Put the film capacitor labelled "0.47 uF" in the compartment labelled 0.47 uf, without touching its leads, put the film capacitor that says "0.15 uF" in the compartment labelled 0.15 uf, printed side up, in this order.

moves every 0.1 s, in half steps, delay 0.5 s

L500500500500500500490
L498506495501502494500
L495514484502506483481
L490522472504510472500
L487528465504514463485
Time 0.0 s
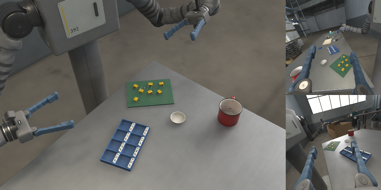C548 R428696412585507552552508415124e333724444 L530691497439507421429539559124e514729593

L484532462504514459500
L485534460505514457490
L485534457505514457500
L485536457505516457491
L485536457505516457500
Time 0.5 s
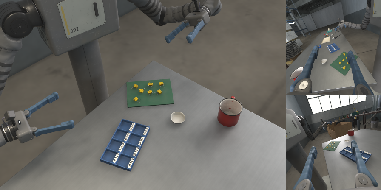C548 R428696412585507552552508415124e333724444 L528694493436517425438547563096e520726593

L486538456505514457490e555468475
L486538456505514457500
L487540454503514456491
L487540457503514456500
L489540458503514456490
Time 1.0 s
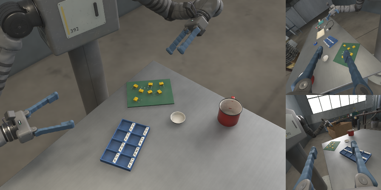C548 R428696412585507552552508415124e333724444 L525701484437540434464560571077e533718590

L488538459505514457500
L489540462505516457491
L489540462504514459500e539474450
L490540465504516459490e532480447
L491538466503514458500
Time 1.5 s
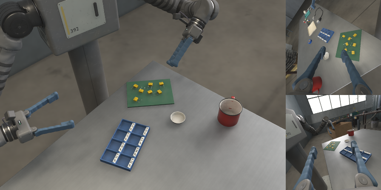C548 R428696412585507552552508415124e333724444 L522710474446561442492565576047e544710584

L493538467503516456500
L492538468503514456500
L494538469505514457500
L493538471505514457500
L495538472505516457500
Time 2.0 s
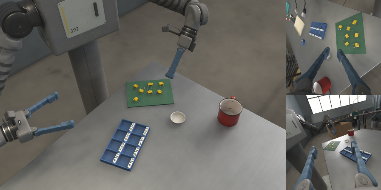C548 R428696412585507552552508415124e333724444 L520719466462578450521560577028e553704573

L494538474505516457500
L496538475505516457500
L496538477504514459500e511480438
L496536477504514459500e521454436
L497532480502514462500e533420436
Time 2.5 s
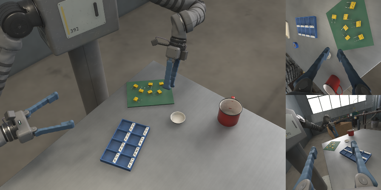C548 R428696412585507552552508415124e333724444 L518727459484588456547546575028e558700560

L498528483502512467500e538394434
L500524491502510476500e530400446
L501516498503506486500e517436466
hold
hold
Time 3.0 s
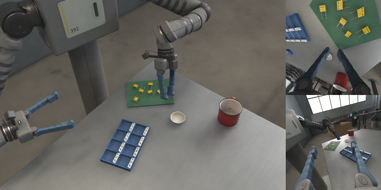C548 R428696412585507552552508415124e333724444 L517735454507591460567526570028e561693545

L500500500
hold
hold
hold
L495498504500490504500
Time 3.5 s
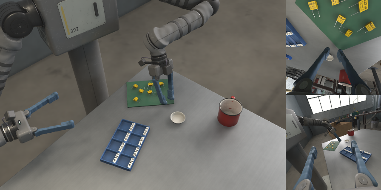C548 R428696412585507552552508415124e333724444 L517738453516590460572517567028e565680538

L488498509501478510500
L482496513501466514500
L479496514502462517500
L478494515501458519500e497498485
L478496515501458519497e500488484
L478496515501458519500e502480483
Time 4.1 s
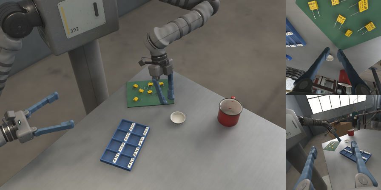C548 R428696412585507552552508415124e333724444 L517738453515591461570518569028e565681538

L477496517501458519500e501482485
L477496517501458519500e501484485
L477496517501458519500e501486487
L478498515503458520496e499496490
L478498515503458520500e497506494
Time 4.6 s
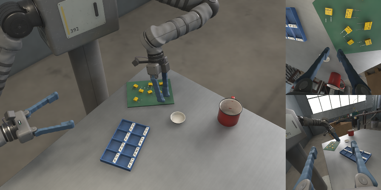C548 R428696412585507552552508415124e333724444 L512737456514593466544525586028e565680534

L478498515503458520500e497506496
L478498515501458519500e497502496
L478500515501458519500e498506499
L478500515501458519500
L477500517501458519500
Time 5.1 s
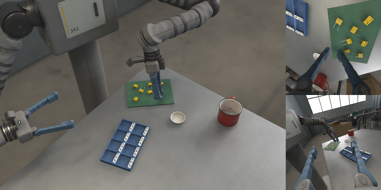C548 R428696412585507552552508415124e333724444 L508736459511595471511528595028e565678532

L475500516501458519500
L476502514501458519500
L476502514501458519500
L478502515501458519500
L478502515501458519500e495520509
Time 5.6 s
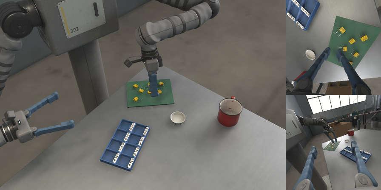C548 R428696412585507552552508415124e333724444 L503736463506597475477526594024e564680532

L478502515501458519500e497512510
L478504515501458519500e497512510
L476504514501458519500
L476504514503458520500
L476504514501458519500
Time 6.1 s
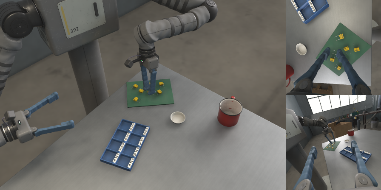C548 R428696412585507552552508415124e333724444 L498736466500597476446520581024e562686533

L479504514501458519500
L480504512500462516500
L485504510501470514500
L489502508500482509500
hold
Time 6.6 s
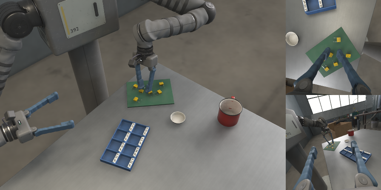C548 R428696412585507552552508415124e333724444 L493737469494597476421509560024e561690536

hold
hold
hold
hold
hold
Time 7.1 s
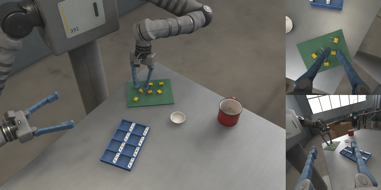C548 R428696412585507552552508415124e333724445 L489738471489596475408500540024e560695539

L499512497
L499522497
L497526496
L499524497
L499520497
L499518497
L498512499e501498498
hold
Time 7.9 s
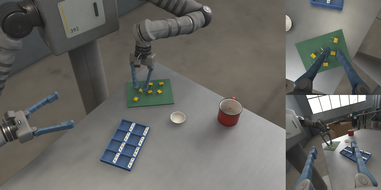C548 R428696412585507552552508415124e333724444 L489740471489596474408500540024e559696539

L500502500
hold
hold
L500502500500500500490
L500502500500500500490
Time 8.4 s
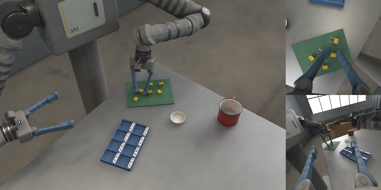C548 R428696412585507552552508415124e333724444 L489743471489596474408500540024e559697540

L500502500500500500490
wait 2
L500502500500500500491
L500500500500500500491
L500500500500500500492
hold
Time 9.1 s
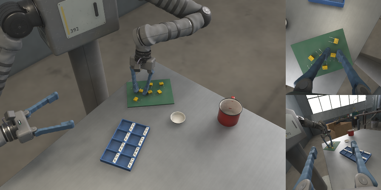C548 R428696412585507552552508415124e333724444 L489744471489596474408500540017e559697540

hold
hold
hold
hold
hold
L501484498500496500500
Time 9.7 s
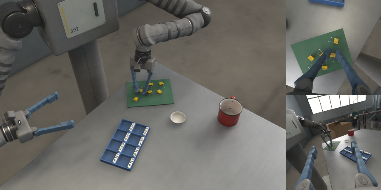C548 R428696412585507552552508415124e333724444 L489744471489596474408500540017e559697540

L498466495497492501500
L490448472495484502500e505474457
L482446445490478501500e503460428
L472460414487474502500e496452400
L466478395487472502500e487450390
L464492387487472502500e478450387
L463498381486474504500e471448391
L463500381486474504500e466444395
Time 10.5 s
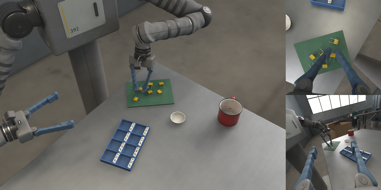C548 R428696412585507552552508415124e333724444 L488738468490595472406501534017e560693534

L463502384486476504500e461442401
L465506389487476502500e457446408
L469510399489478503500e454454418
L475512420490480501500e459464437
L483512443492486502500e469472456
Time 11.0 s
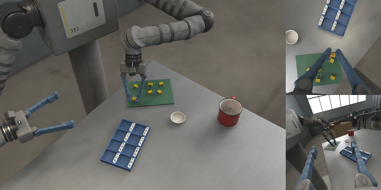C548 R428696412585507552552508415124e333724444 L481734446496592462401501515017e555682509

L490508469495492502500e483484477
L496504486e493492492
hold
hold
hold
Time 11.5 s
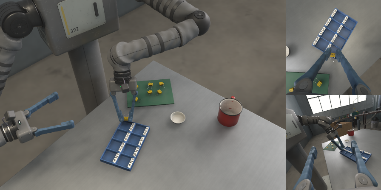C548 R428696412585507552552508415124e333724444 L475735425501589455400501499017e547673494

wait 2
L501510503
L500518504
L500524504e499508502
L499524502e498502499
L500516500e499498497
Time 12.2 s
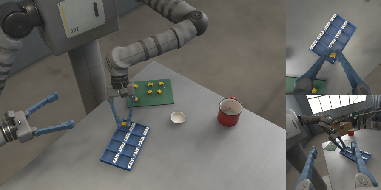C548 R428696412585507552552508415124e333724444 L473736421502588453400500495017e545671491

hold
hold
hold
L500500500500500500510
L500500500500500500505
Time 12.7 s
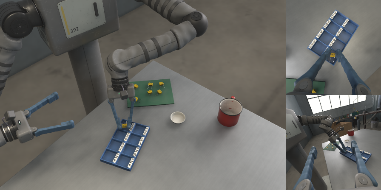C548 R428696412585507552552508415124e333724444 L473740422502588453400500495017e545672492

hold
hold
hold
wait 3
L500480500500506500500
L503462504500514500500
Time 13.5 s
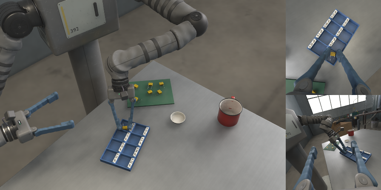C548 R428696412585507552552508415124e333724444 L473741422502588453400500495022e545672491

L512450516501526498500
L523454533503536499504
L537468552503542499500
L548484565503546499506
L556496576503546499500
L559500580503546499500
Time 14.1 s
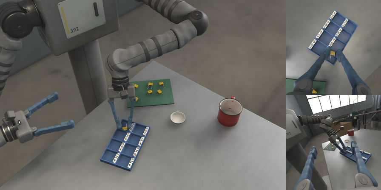C548 R428696412585507552552508415124e333724444 L474737422500588453400500500022e547669493

L559500580503546499500
L559500580504546497500
L559500580505548498500
L559500580505546498500e530472608
L559504583504546500500e524474607
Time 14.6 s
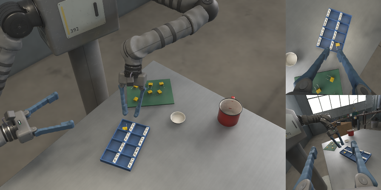C548 R427696412585507552552508415124e333724445 L483732434487589457405501531028e561664513

L559510583503546499500
L557518579503546499500
L554524573504546497500
L545526559504540497500
L534524546504532497500
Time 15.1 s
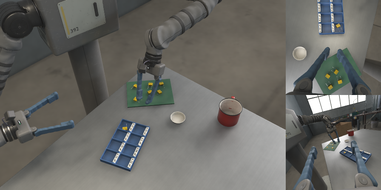C548 R428696412585507552551508415124e333724445 L495732452474590466421501562028e569659537

L520518527503520499500
hold
hold
L500500500
hold
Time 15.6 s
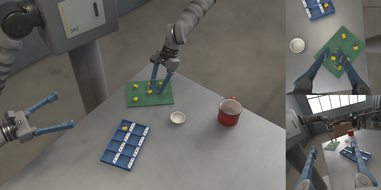C548 R428696412585507552552508415124e333724445 L507736468466591477445501583028e570658554

hold
hold
L498512499
L495526497
L494532499
L495528497
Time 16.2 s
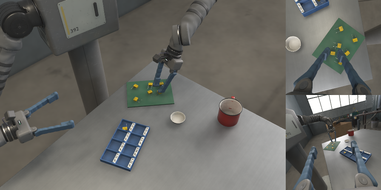C548 R428696412585507552552508415124e333724444 L508738470465591480450500587028e570658555

L496518500
L498510499
hold
hold
L500500500500500500484
hold
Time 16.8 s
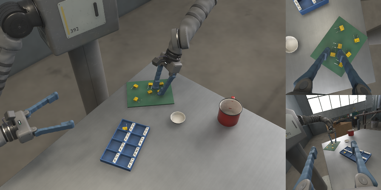C548 R428696412585507552552508415124e333724444 L507742470465591480450500587028e570661553

hold
hold
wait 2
L500500500500500500492
hold
hold
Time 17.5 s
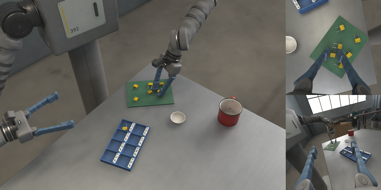C548 R428696412585507552552508415124e333724444 L507743470465591480450500587017e570661553

L498482499
L497462494500498500500
L482446470499496502500
L464448441499496502500e498478437
L445464413499494502500
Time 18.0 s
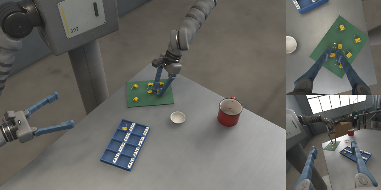C548 R428696412585507552552508415124e333724444 L507743470465591480450500587017e570661553

L435480398499494502500
L430494391498494504500
L429500388496494503500
L429500388496494503500
L429500388496494503500
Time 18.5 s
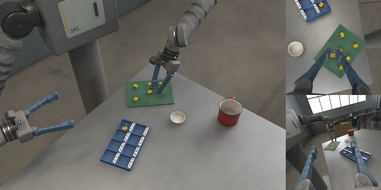C548 R428696412585507552552508415124e333724444 L504735464465591479449500586017e570658549

L430500386496492503500
L430500386496492503500
L430500386496492503500e438508397
L431500389496494503500
L432502387495494502500
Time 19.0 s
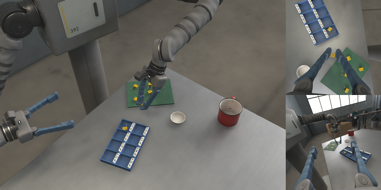C548 R428696412585507552552508415124e333724444 L487733438464590477445499583017e563660517

L431504389495494502500
L434508391496494503500
L439512400496494503500
L451514418497494501500
L466514442
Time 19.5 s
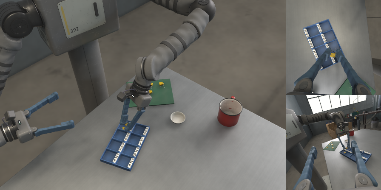C548 R428696412585507552552508415124e333724444 L472733414463589474441499581017e549662494

L482508467
L494504485497498501500
hold
hold
hold
